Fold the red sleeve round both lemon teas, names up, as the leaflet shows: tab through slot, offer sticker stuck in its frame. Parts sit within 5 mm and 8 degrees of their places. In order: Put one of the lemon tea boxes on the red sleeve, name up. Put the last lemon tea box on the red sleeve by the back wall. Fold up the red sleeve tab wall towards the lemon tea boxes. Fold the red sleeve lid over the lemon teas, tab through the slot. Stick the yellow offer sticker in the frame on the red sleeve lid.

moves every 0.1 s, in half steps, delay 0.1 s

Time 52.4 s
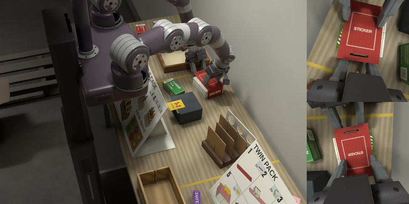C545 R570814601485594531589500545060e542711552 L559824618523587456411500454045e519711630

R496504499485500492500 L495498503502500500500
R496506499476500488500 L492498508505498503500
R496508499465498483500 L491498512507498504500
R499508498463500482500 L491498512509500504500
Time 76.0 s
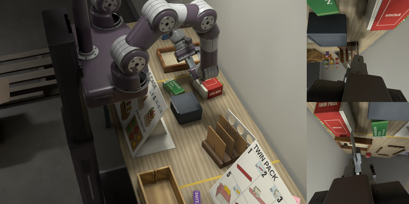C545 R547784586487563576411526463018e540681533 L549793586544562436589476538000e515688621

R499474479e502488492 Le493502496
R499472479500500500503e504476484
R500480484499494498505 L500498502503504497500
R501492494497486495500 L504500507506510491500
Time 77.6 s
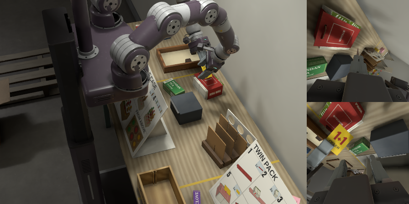C545 R554786585458587524501527404059e543683545 L564796603534568435554430454000e515694626

R519514505493440469503 L516518518516524479500
R519514507499438473500 L508532508509512490500
R520512509505436479500 L501534502503504495500
R518512511510436486500
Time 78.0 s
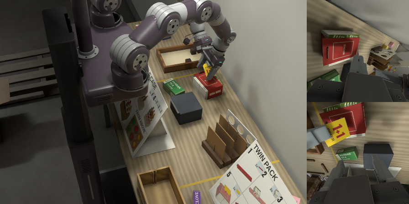C545 R558790587471596504547518414070e539685552 L568800608532571437533429438000e516700627

R518512511513436491500
R516512510512438493500
R517510513515436491500
R517510515517438490500
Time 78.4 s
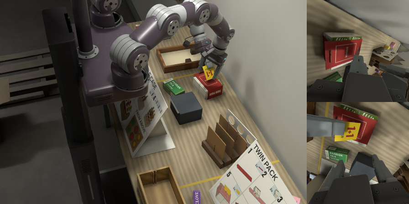C545 R562793590478598499582518446070e538690555 L568802608533570437532429437000e516703627

R517512515519438488500
R517512515520438486500
R517510515520438486500
R517510515520438486500
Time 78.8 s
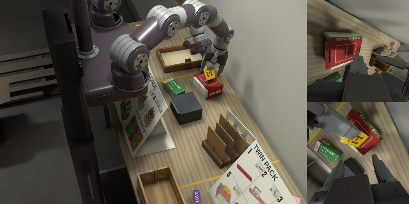C545 R566795593484599503597516485070e538692555 L568802608533570437532429437000e516703627

R517510515520444486500
R514508512517452488500
R510504509515462491500
R507502506510472494500
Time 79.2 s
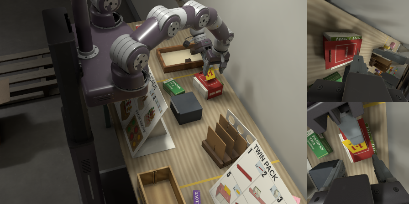C545 R570798597491599512595505532070e538694554 L568802608533570437532429437000e516703627

R503500503505484495500
hold
hold
hold
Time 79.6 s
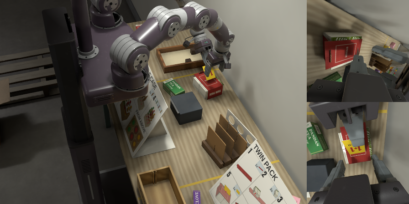C545 R571798598492599515589500545070e538695554 L568802608533570437532429437000e516703627

hold
hold
R497498495
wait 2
R499498496
hold
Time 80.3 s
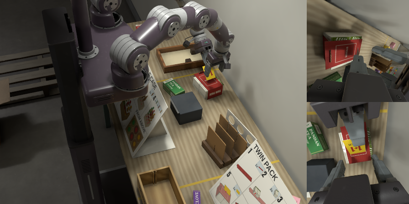C545 R571798598492599515590500545070e538695554 L568802608533570437532429437000e516703627

R499498498500500500495 L499500496
L502508490500502500500
R499498498500500500495 L506516485
L506520483500502500500
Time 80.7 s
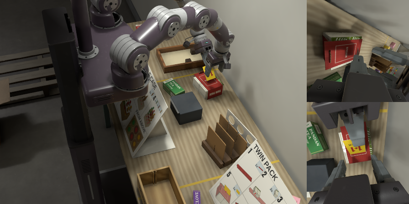C545 R571798598492599515590500545065e538695554 L568803608532570437532429437000e516704627

R499498498502500500495 L503518486502502500500
L500516492
R497500497502500500495 L499512498
R496508501509500504500 L498510501
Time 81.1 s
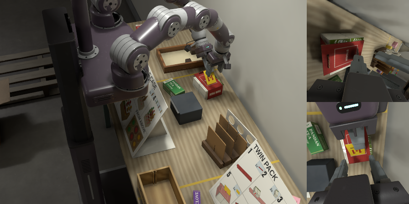C545 R571798598492598516589500545055e538695554 L569808605531571437531429436000e517708625

R495520505518500509495 L495510505
R494530507526500513500 L494512507
R494534509528500513495 L494514507500500500500
R493538511524500510500 L495514505
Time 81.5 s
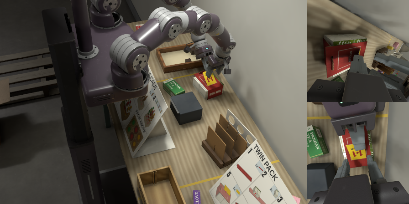C545 R570802599486596526589500545045e540699551 L569810606531571437531429436000e516711626

R493538513517500506495 L495514505
R491536510509500504500 L497512503
R492534506504500501495 L496512501
R495528503 L496508499
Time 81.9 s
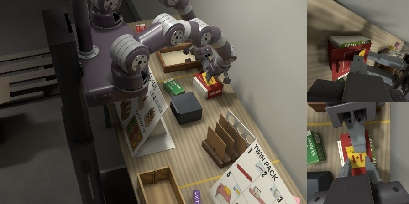C545 R569810602481591537589500545035e541710549 L568814608531571437531429436000e516715627

R498520500500500500495 L498502500500500500513
R499510498 L501494496
R497506495500500500495 L501490494
L497486503502500500500
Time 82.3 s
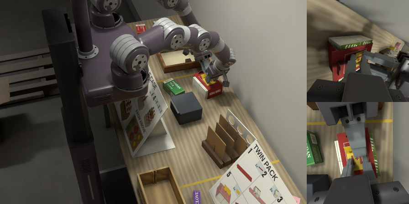C545 R569814603481591538589500545025e541716548 L568815608531571436531429437014e516716627

R497506495500500500495 L493482513504500501500
L489480518505500503500
R497504497500500500496 L487480519509500504500
R492494506498500500500 L489474520515500508500
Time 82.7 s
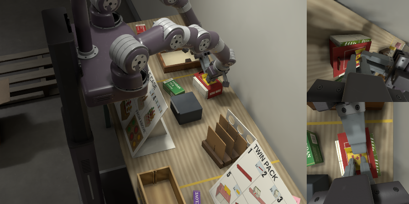C545 R569814603481590538589500545016e541716548 L567812610530572438532431435014e515712628

R487484517 L489468518520500511500
R482482532497500497500 L489464520526500513500
R476490539495500497500 L484460521530500514513
R476500537495500497500 L481452528531502516500
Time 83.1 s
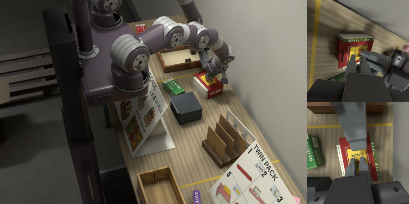C545 R567813607481591537589500545012e539714551 L565806615525582449537443427014e516700627

R483506527497500497500 L479448536529502516535
R490512514 L477442544529500516500
R495514505 L474440547529500516511
R496508499 L477448542524500512500
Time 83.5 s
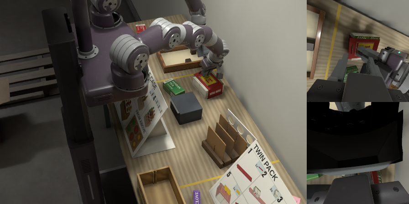C545 R563814613483593534589500545012e536717555 L561796622516593467541463417049e516684624

R499502498 L482462531518500509500
R499488496 L489478518511500507500
R502472490498500500523
R509456480493500496500
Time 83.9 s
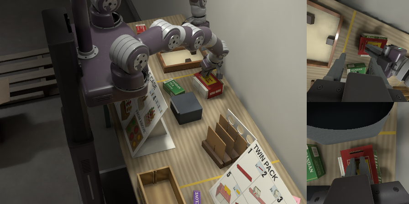C545 R563814613483593534589500545012e535717555 L557788629510597479543477413060e515674623

R515450465485500492540
R520444453482500491529
R521444448480500491520
R518452453482500491500
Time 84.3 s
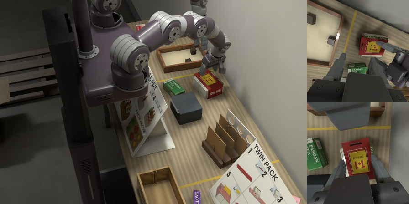C545 R567805607487596526589500545064e537704555 L557788630509597479543477413060e515674623

R516462463485500492500
R510478478491500496500
hold
hold
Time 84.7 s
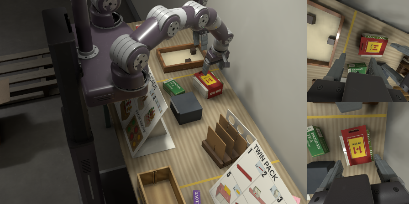C545 R570797600492598517589500545080e537694555 L557788630509597480543477413060e515674623

hold
hold
hold
hold
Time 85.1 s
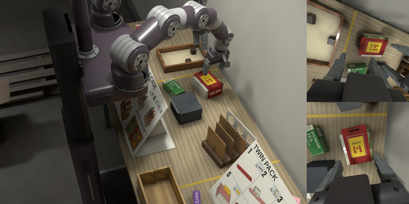C545 R570797600492598516589500545080e537694555 L557788630509597480543477413060e515674623

hold
hold
hold
hold
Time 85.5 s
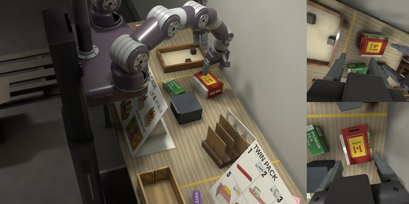C545 R570797600492598516589500545080e537694555 L557788630510597480543477413060e515674623

done
